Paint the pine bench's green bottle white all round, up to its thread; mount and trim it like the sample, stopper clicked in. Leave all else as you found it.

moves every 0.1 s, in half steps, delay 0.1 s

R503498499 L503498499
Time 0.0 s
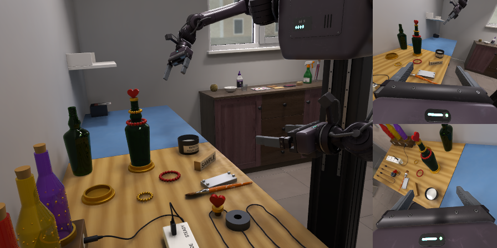C516 R485533548469575442432526569110e582458591 L553561419442516580581498559110e661506363

R503494499499504497500 L504494500499498497500
R501488498500512491460 L509488500496496494460
R495484491497526483460 L520496496492490489460
R490482484495540473460 L532510493488484483460
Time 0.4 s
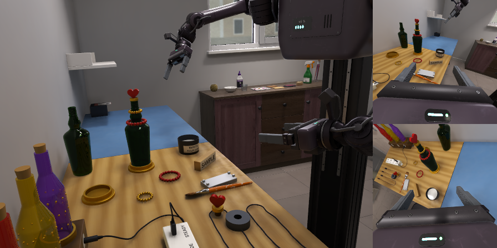C516 R485531548469576443438529573110e582458591 L554559419440519578579497561089e663505363

R485484480495550469500 L537522493488480479460
R484488477495556469460 L535528492487478476461
R483492479493558468463e472516502 L532530493485476475500
R484496482490558469500e471520504 L530530492484476477500
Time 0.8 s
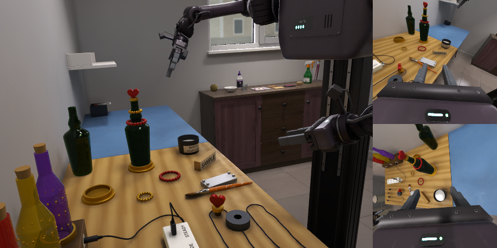C516 R481529543467581452479543588071e579460592 L561564418434537565567491573031e671498363

R484498482490558471500 L528530493486474478500
R484498482491560473500 L528528493486474478500
R486500482491560473500 L528530491485474480500
R488500483490560475500 L528530491485474480500
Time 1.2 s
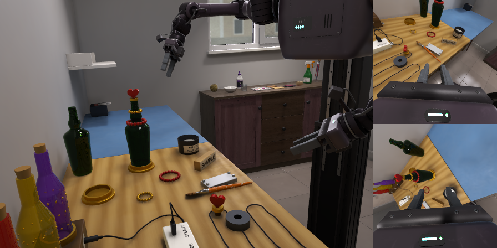C516 R477529539465586461528549583056e572463592 L567571416431555547550490586028e676493364

R488500483489562477500 L531532490485472480500
R486500482486562478500e462514495 L531530490484472482500
R487502485485562480500e466518497 L533530491484472482500
R487502485487562481500 L535532492485472484500
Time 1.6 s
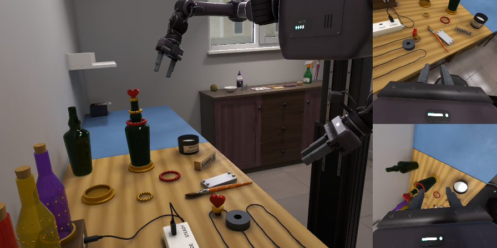C516 R473529536465588469570547555056e564465592 L573578414433569525530495595028e678492365

R489504486487562481500 L532528493488478488500
R489504486486562482500 L527522495493486492500
R488504483485562484500 L518510495495492496500
R488504483485562486500 L510504498
